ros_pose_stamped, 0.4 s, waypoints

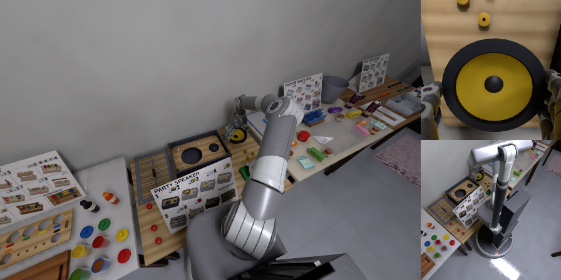R 670 -303 105, 0 -2 -100, -5 100 -2, 152, tips 0 -86 177, 30 89 179, 0 95 175, -30 90 178. Base. Camera 14 131 940, 61 -21 -77, -32 -95 0
pose: {position: {x: 0.6702, y: -0.3028, z: 0.1049}, orientation: {x: -0.026, y: 1.000, z: -0.010, w: 0.001}}
gripper: {position: 0.1523}
thumb: {thumb_x: 0.0000, thumb_y: -0.0864, thumb_z: 0.1772}
index: {index_x: 0.0303, index_y: 0.0892, index_z: 0.1787}
middle: {middle_x: 0.0000, middle_y: 0.0951, middle_z: 0.1751}
ring: {ring_x: -0.0303, ring_y: 0.0899, ring_z: 0.1782}
base: {forward: 0.0000, left: 0.0000, turn_left: 0.000}

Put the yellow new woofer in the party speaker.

pose: {position: {x: 0.6656, y: -0.2868, z: 0.2096}, orientation: {x: -0.025, y: 1.000, z: -0.009, w: 0.002}}
gripper: {position: 0.1435}
thumb: {thumb_x: 0.0000, thumb_y: -0.0501, thumb_z: 0.1833}
index: {index_x: 0.0303, index_y: 0.0708, index_z: 0.1839}
middle: {middle_x: 0.0000, middle_y: 0.0788, middle_z: 0.1805}
ring: {ring_x: -0.0303, ring_y: 0.0714, ring_z: 0.1836}
